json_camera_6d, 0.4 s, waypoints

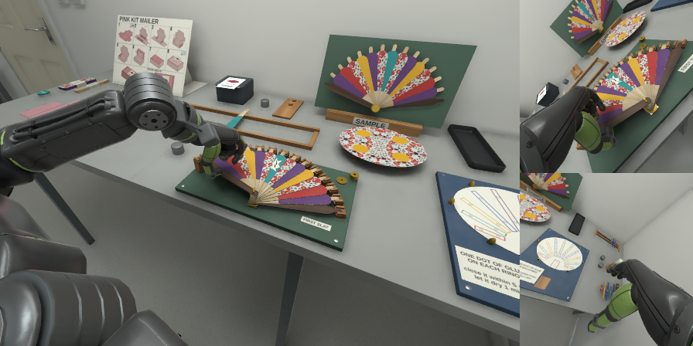R 557 45 82, 0 77 64, 58 -52 63, 96, tips 15 -12 123, 21 106 124, 4 106 125, -13 107 122, -28 104 102. L -73 -8 522, 4 74 67, -66 53 -54, 16, tips 17 -25 106, 17 -70 107, 6 -44 75, -10 -41 66, -21 -39 60. Base. Head 35 40. Camera 1251, 0 -77 -64
{"right": {"position": [0.557, 0.045, 0.082], "rotation": [-0.816, -0.370, 0.443, 0.577, -0.520, 0.629], "gripper": 0.096, "thumb": [0.015, -0.012, 0.123], "index": [0.021, 0.106, 0.124], "middle": [0.004, 0.106, 0.125], "ring": [-0.013, 0.107, 0.122], "little": [-0.028, 0.104, 0.102]}, "left": {"position": [-0.073, -0.008, 0.522], "rotation": [0.754, 0.421, -0.504, -0.656, 0.526, -0.542], "gripper": 0.016, "thumb": [0.017, -0.025, 0.106], "index": [0.017, -0.070, 0.107], "middle": [0.006, -0.044, 0.075], "ring": [-0.010, -0.041, 0.066], "little": [-0.021, -0.039, 0.060]}, "base": [0.000, 0.000, 0.000], "head": [0.616, 0.693]}

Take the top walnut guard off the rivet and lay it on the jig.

{"right": {"position": [0.557, 0.046, 0.083], "rotation": [-0.816, -0.370, 0.443, 0.578, -0.520, 0.629], "gripper": 0.096, "thumb": [0.015, -0.012, 0.123], "index": [0.021, 0.106, 0.124], "middle": [0.004, 0.106, 0.125], "ring": [-0.013, 0.107, 0.122], "little": [-0.028, 0.104, 0.102]}, "left": {"position": [-0.075, 0.008, 0.535], "rotation": [0.742, 0.431, -0.514, -0.670, 0.513, -0.537], "gripper": 0.016, "thumb": [0.017, -0.025, 0.106], "index": [0.016, -0.069, 0.107], "middle": [0.006, -0.044, 0.075], "ring": [-0.010, -0.041, 0.066], "little": [-0.021, -0.039, 0.060]}, "base": [0.000, 0.000, 0.000], "head": [0.616, 0.693]}
